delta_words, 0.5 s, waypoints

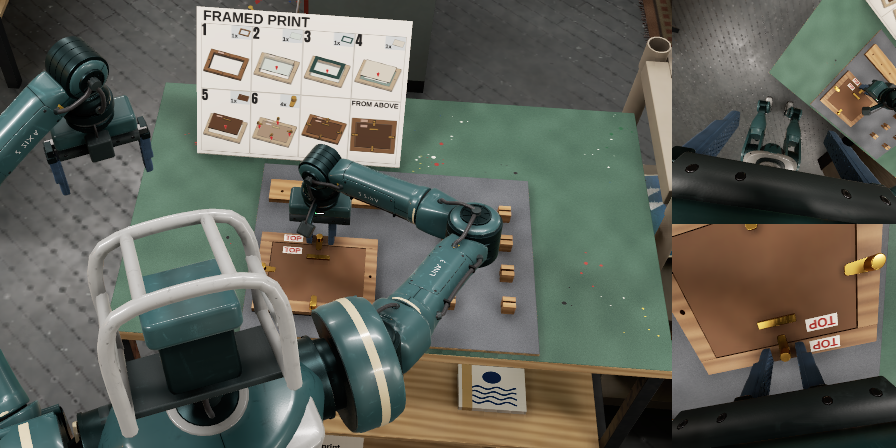R 3 1449 1037, 1 100 0, -100 1 7, 30. L -306 1043 854, 0 100 0, 93 0 38, 110. Base. Camera 1484, 2 80 59, 100 -2 0

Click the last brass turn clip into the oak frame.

R right 5 up 20 away 10 ccw 1 open 1 L up 1 B500500500
